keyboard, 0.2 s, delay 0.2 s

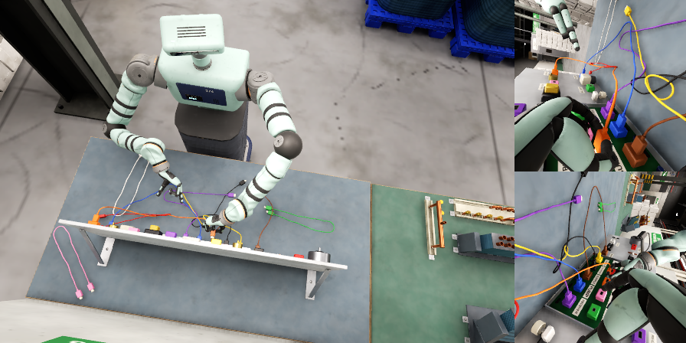R -281 1121 303, -22 59 -78, 96 1 -27, 60, tips 13 -10 103, 13 88 104, 5 37 62. L -107 1154 171, -8 86 -50, 99 0 -15, 7, tips 16 -25 91, 16 -51 91, 6 -38 52. Base. Camera 1290, 6 93 35, 100 -6 0

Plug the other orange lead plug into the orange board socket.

R> d39 f3 s19 k4 q1 j1 x1 L> x7
